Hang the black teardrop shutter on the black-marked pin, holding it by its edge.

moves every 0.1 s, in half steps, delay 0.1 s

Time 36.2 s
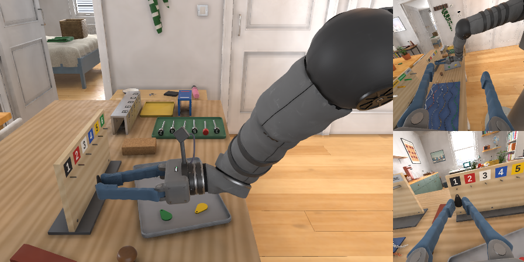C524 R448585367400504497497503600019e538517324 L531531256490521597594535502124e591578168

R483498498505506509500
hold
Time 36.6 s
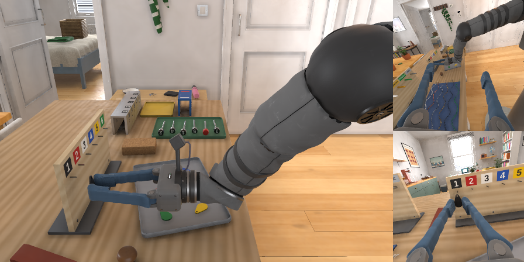C524 R446585367400500500500500600019e538519324 L531531256490521597594535502124e591578168

hold
R500500500
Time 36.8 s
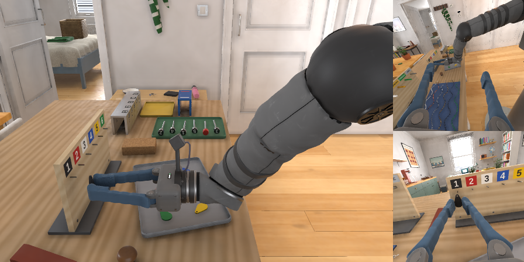C524 R446585367400500500500500600019e538519324 L531531256490521597594535502124e591578168

hold
hold
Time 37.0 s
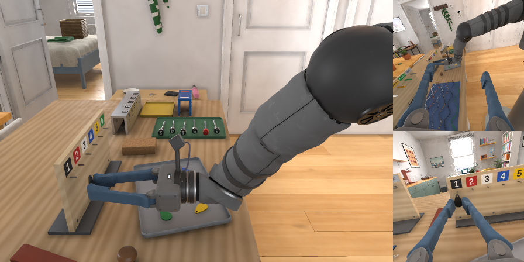C524 R446585367400500500500500600019e538519324 L531531256490521597594535502124e591578168

R487500500
R474498500
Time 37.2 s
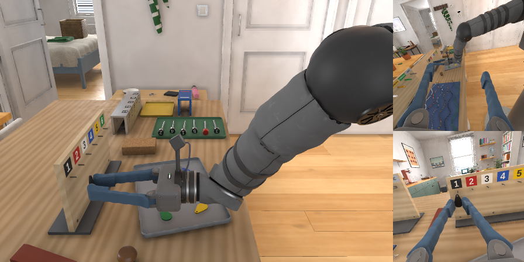C524 R446585367400500500500500600019e538519324 L531531256490521597594535502124e591578168

R469498500
R473500502
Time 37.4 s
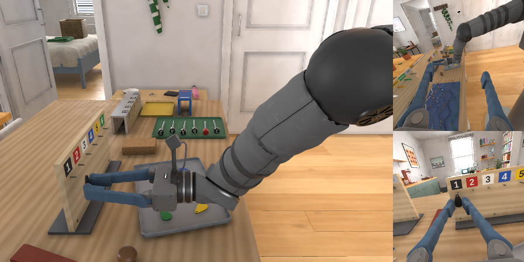C524 R443585367400500499499500600019e538520325 L531531256490521597594535502124e591578168

R482500500
R487498500
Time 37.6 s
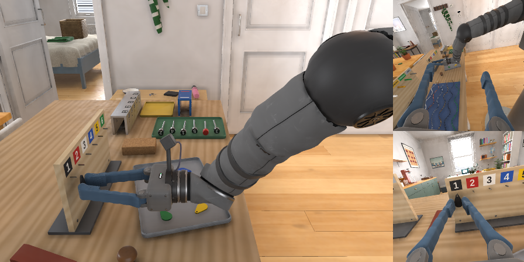C524 R441585367400500500500500600019e538520325 L531531256490521597594535502124e591578168

hold
hold
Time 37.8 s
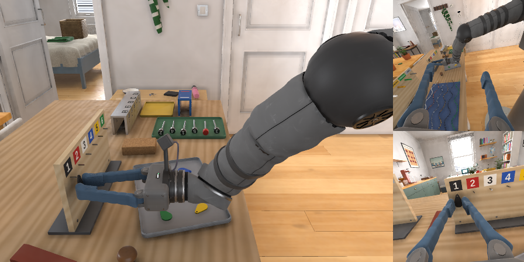C524 R440585367400500500500500600019e538521325 L531531256490521597594535502124e591578168

hold
hold
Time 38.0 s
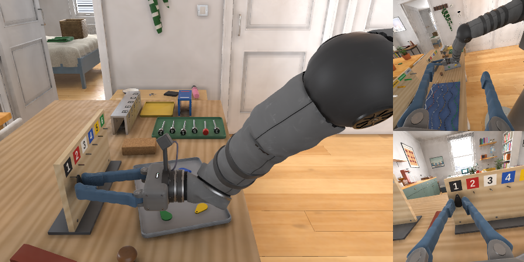C524 R440585367400500500500500600019e538520325 L531531256490521597594535502124e591578168

hold
hold
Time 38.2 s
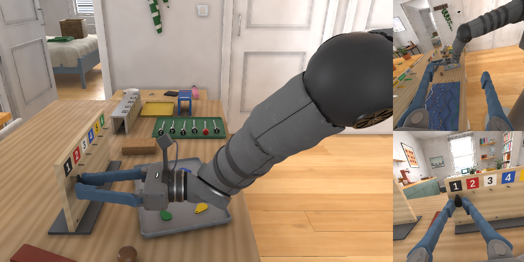C524 R440585367400500500500500600019e538520325 L531531256490521597594535502124e591578168

hold
R500502500
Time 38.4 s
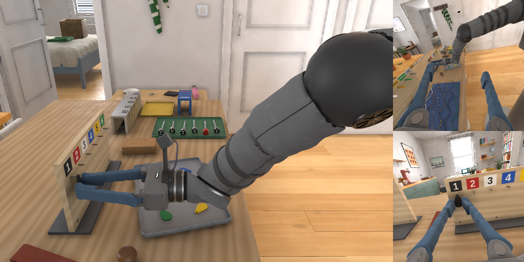C524 R440584367400500500500500600019e538520325 L531531256490521597594535502124e591578168

R499502498
R497502500
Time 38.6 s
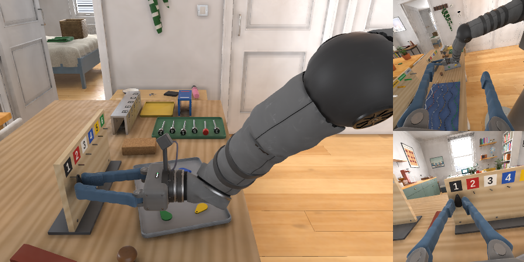C524 R440585367400500500500500600019e538521325 L531531256490521597594535502124e591578168

hold
hold
